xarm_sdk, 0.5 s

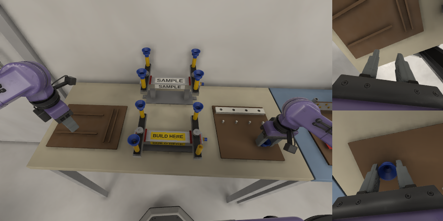R 386 -420 882, 0 0 -100, 10 100 0, 38. L 437 318 1002, 0 0 -100, -64 -77 0, 38. Base. Camera 125 -4 1464, 61 -3 -79, -5 -100 0
right.set_servo_cartesian([386.2, -420.4, 882.1, -180.0, 0.1, 174.5])
right.set_gripper_position(344)
left.set_servo_cartesian([436.9, 317.6, 1002.4, 180.0, -0.2, -39.8])
left.set_gripper_position(339)
base.move(0.0, 0.0, 0.0)

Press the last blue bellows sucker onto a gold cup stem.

right.set_servo_cartesian([385.3, -413.0, 910.5, -180.0, 0.1, 174.5])
right.set_gripper_position(6)
